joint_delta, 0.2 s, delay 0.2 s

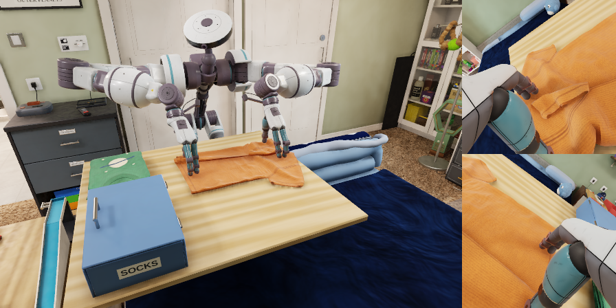R joints -26 119 63 122 65 -62 67, 724 -243 890, 1 0 -100, 100 3 1, 119, tips 21 -13 152, 30 128 154, 5 130 155. L joints 129 48 -88 121 58 -83 77, 721 106 888, -1 -1 -100, -100 -3 1, 119, tips 21 13 152, 30 -130 153, 6 -130 154. Torso joints 268. Base. Camera 1668 -394 1407, -84 28 -46, 33 94 -2

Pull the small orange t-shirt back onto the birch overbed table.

R498500499500497502501500t500500500i500502500m500500500 L499500500500499501500500t500500500i500500500m500500500 B500500500
